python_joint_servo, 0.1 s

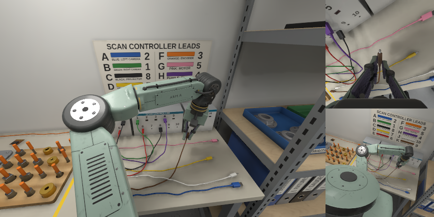R joints -30 115 81 103 -109 -99 -48, 668 -171 104, 10 14 -98, -43 -88 -17, 11. Torso joints 597. Base. Camera 246 -10 490, 86 -10 -49, -11 -99 0
arm.servo_j([-0.529, 2.013, 1.406, 1.795, -1.903, -1.734, -0.841])
arm.gripper.move(0.011)
torso.move(0.597)
base.move(0.000, 0.000, 0.000)

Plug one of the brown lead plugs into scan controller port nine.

arm.servo_j([-0.507, 2.059, 1.477, 1.646, -1.906, -1.798, -0.963])
arm.gripper.move(0.000)
